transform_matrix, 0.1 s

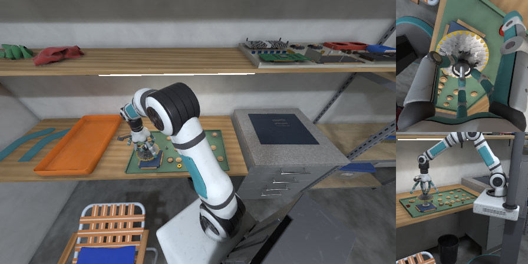R 597 96 154, 0 0 -100, 46 -89 0, 39, tips 0 -28 147, 101 -33 138, 16 22 147, -16 22 147, -101 -33 139. Base. Camera 8 139 781, 57 -42 -71, -59 -81 0
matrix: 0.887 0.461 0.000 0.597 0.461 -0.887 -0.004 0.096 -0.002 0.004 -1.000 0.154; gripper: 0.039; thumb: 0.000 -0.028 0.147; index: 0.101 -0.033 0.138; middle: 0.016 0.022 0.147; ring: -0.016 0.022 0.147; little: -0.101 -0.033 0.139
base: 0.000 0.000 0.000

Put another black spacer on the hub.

matrix: 0.887 0.461 0.000 0.599 0.461 -0.887 -0.004 0.095 -0.002 0.003 -1.000 0.152; gripper: 0.024; thumb: 0.000 -0.024 0.145; index: 0.100 -0.033 0.138; middle: 0.015 0.020 0.146; ring: -0.014 0.018 0.145
